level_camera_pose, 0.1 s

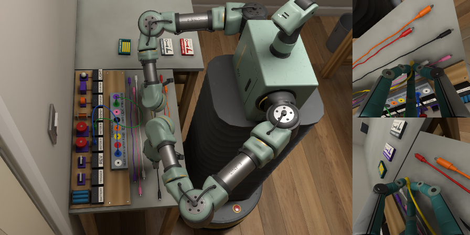R 35 1267 942, -9 62 78, 6 79 -61, 7, tips 0 -21 149, 5 3 146, -6 3 146. L 69 1222 558, 0 100 0, 9 0 -100, 1, tips 0 11 147, 5 -6 146, -5 -4 146. Base. Camera 1297, 10 85 52, 99 -12 0
R509817486491562578506579439007t500500500i500500500m500500500 L517806390500600500509500400001t500500500i500500500m500500500 B500500500

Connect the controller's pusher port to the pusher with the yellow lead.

R509817486491562578506579439000t500508499 L517806389500600500509500400000t500489494i489509492m511507493
